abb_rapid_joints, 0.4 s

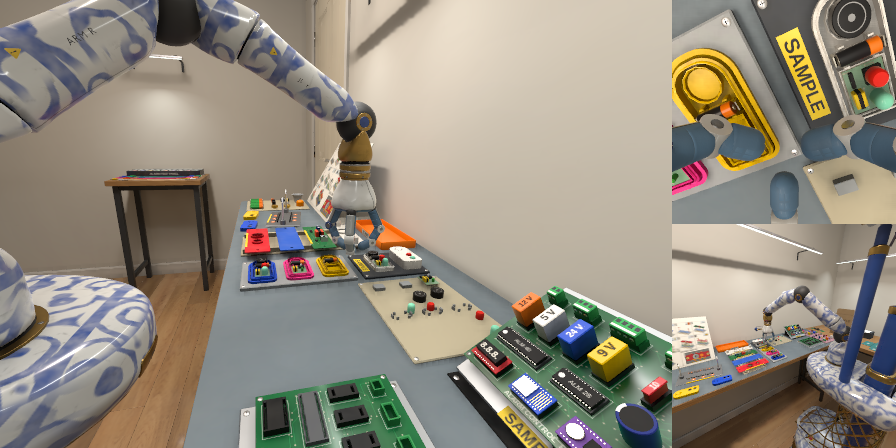R joints -44 46 -31 82 26 58 61, 556 222 50, 1 1 -100, 59 -81 0, 25, tips 0 -21 132, 18 10 132, -18 10 132. Torso joints 520. Base. Camera 378 -347 265, 23 94 -26, 97 -24 2
MoveAbsJ [-43.7,46.1,-31.0,82.3,26.0,58.2,60.5], vmax, fine, tool0;
g_MoveTo 25.3;
Set_thumb [0.0,-21.4,132.3];
Set_index [17.6,9.9,132.4];
Set_middle [-17.6,10.4,132.3];
Set_torso [519.8];
Set_base [0.0,0.0,0.0];

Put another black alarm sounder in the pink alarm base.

MoveAbsJ [-30.7,51.0,-27.6,70.8,23.6,63.3,42.8], vmax, fine, tool0;
g_MoveTo 28.7;
Set_thumb [0.0,-22.3,132.2];
Set_index [19.0,10.9,132.4];
Set_middle [-18.8,11.3,132.3];
Set_base [0.1,-0.1,0.0];
